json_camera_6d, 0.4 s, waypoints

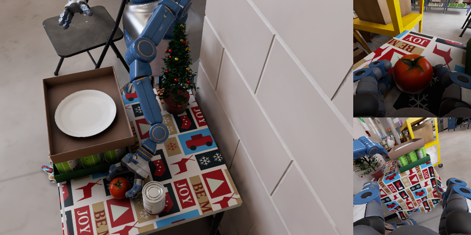R -465 -462 1515, 17 88 -44, -93 29 23, 115, tips 0 -72 116, 15 70 117, -15 70 117. L -189 233 1131, -59 80 -12, -78 -52 36, 73, tips 0 50 116, 15 -45 117, -15 -46 117. Camera 1081, 3 -61 -79
{"right": {"position": [-0.465, -0.462, 1.515], "rotation": [-0.337, -0.371, -0.865, -0.926, 0.294, 0.235], "gripper": 0.115, "thumb": [0.000, -0.072, 0.116], "index": [0.015, 0.070, 0.117], "middle": [-0.015, 0.070, 0.117]}, "left": {"position": [-0.189, 0.233, 1.131], "rotation": [-0.225, -0.305, -0.925, -0.778, -0.515, 0.359], "gripper": 0.073, "thumb": [0.000, 0.050, 0.116], "index": [0.015, -0.045, 0.117], "middle": [-0.015, -0.046, 0.117]}}

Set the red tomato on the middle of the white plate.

{"right": {"position": [-0.465, -0.462, 1.515], "rotation": [-0.337, -0.371, -0.865, -0.927, 0.294, 0.234], "gripper": 0.115, "thumb": [0.000, -0.072, 0.116], "index": [0.015, 0.070, 0.117], "middle": [-0.015, 0.070, 0.117]}, "left": {"position": [-0.189, 0.233, 1.131], "rotation": [-0.225, -0.304, -0.926, -0.778, -0.516, 0.359], "gripper": 0.052, "thumb": [0.000, 0.046, 0.116], "index": [0.015, -0.037, 0.117], "middle": [-0.015, -0.039, 0.117]}}
